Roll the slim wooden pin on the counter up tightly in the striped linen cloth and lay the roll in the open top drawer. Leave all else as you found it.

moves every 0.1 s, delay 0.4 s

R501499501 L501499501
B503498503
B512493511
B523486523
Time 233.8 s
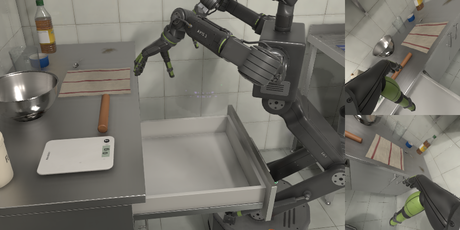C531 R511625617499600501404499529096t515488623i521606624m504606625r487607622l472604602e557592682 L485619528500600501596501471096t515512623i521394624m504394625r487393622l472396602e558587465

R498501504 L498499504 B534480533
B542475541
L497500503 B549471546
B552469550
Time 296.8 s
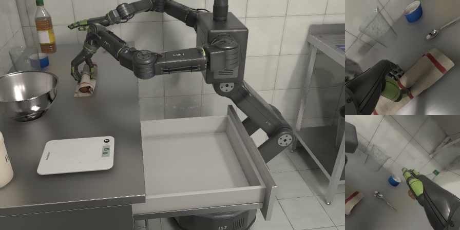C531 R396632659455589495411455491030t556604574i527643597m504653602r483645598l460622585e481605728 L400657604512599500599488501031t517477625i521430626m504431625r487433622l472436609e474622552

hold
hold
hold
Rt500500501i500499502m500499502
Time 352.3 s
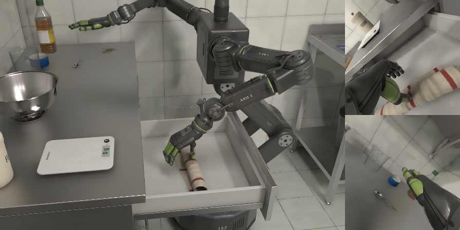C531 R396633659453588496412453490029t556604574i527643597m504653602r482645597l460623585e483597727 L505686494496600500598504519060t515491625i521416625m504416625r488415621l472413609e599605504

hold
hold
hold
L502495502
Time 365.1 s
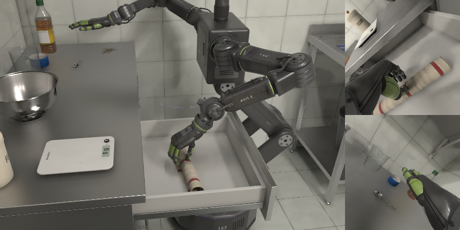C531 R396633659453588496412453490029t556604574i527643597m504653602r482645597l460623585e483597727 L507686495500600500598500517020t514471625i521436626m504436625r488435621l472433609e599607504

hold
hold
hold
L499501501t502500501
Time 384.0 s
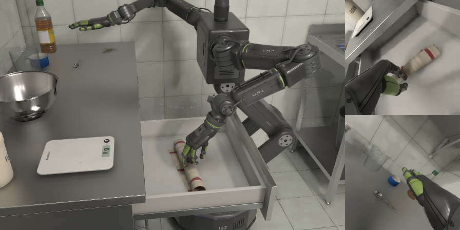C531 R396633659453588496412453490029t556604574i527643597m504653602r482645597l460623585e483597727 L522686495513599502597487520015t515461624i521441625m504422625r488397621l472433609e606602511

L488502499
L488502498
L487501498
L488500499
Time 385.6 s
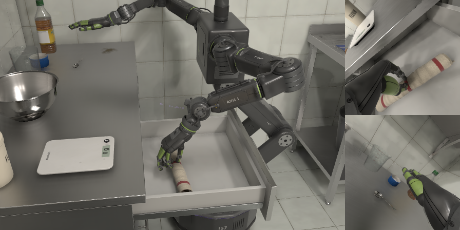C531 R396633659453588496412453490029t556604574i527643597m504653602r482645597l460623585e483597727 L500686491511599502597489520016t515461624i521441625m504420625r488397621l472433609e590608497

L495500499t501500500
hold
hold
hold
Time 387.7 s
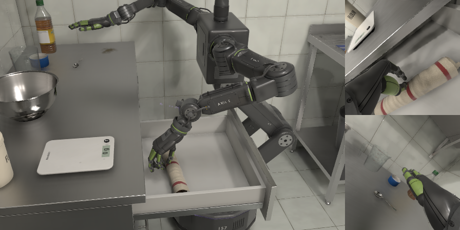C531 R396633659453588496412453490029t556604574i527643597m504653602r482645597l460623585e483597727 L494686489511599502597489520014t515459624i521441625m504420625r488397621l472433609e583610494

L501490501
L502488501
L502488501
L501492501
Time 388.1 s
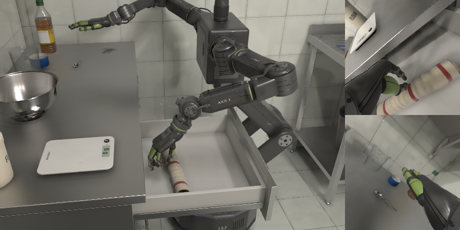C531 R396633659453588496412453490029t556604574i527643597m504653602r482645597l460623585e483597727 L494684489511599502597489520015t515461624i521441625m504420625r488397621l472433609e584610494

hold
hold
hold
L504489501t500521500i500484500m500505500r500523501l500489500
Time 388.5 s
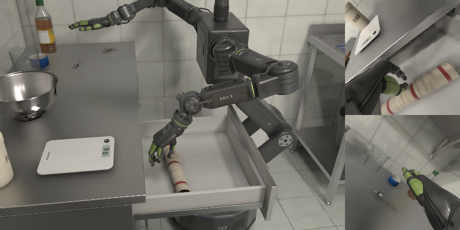C531 R396633659453588496412453490029t556604574i527643597m504653602r482645597l460623585e483597727 L494680489511599502597489520015t515461624i521441625m504420625r488397621l472433609e586610495

L509478502t500531500i500478500m500495500r500517500l499481501
L512467503i500477500r500511500l500484501e517499509
L513460504r500501499l501492500
L512457503l501496499
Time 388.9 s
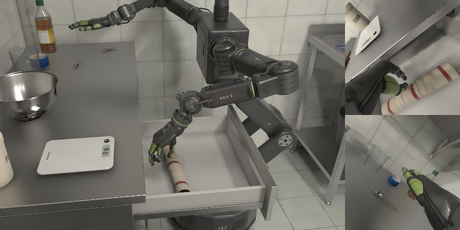C531 R396633659453588496412453490029t556604574i527643597m504653602r482645597l460623585e483597727 L494679489511599502597489520016t515461624i521440625m504420625r488398621l472433609e586609495

L509457503
L507457502
L505459501
L504467501501500500500
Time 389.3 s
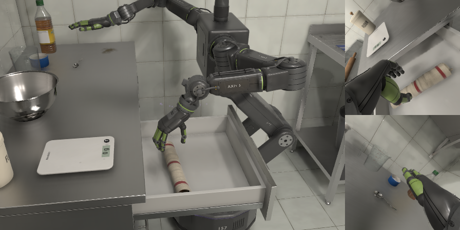C531 R396633659453588496412453490029t556604574i527643597m504653602r482645597l460623585e483597727 L499665490510599501597490520060t515491624i521415626m504415625r488414622l472415610e592609499

L502477501e498503498
L501487501
hold
hold
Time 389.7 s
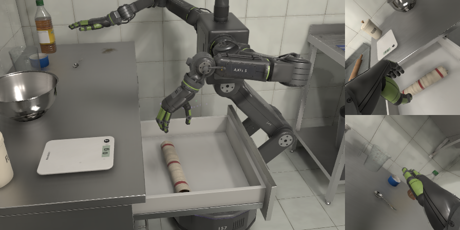C531 R396633659453588496412453490029t556604574i527643597m504653602r482645597l460623585e483597727 L502647491510599501597490520061t515491624i521415626m504415625r488414621l472412609e595607501

hold
hold
hold
hold
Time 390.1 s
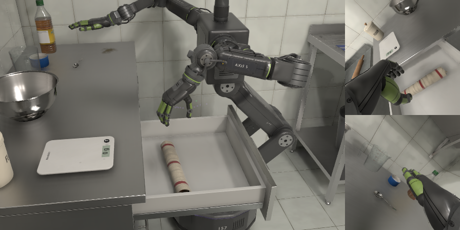C531 R396633659453588496412453490029t556604574i527643597m504653602r482645597l460623585e483597727 L503642491510599502597490520061t515491624i521415626m504415625r488414621l472412609e595608500

hold
hold
hold
hold
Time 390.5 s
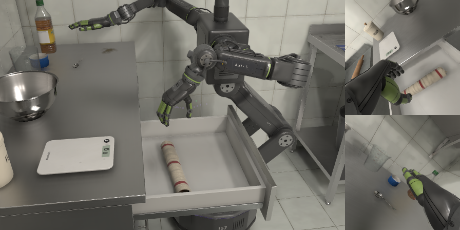C531 R396633659453588496412453490029t556604574i527643597m504653602r482645597l460623585e483597727 L503642491510599502597489520061t515491624i521415626m504415625r488414621l472412609e595608500

hold
hold
hold
hold
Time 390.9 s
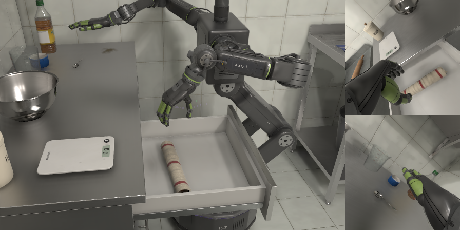C531 R396633659453588496412453490029t556604574i527643597m504653602r482645597l460623585e483597727 L503642491510599502597489520061t515491624i521415626m504415625r488414621l472412609e595608500

done
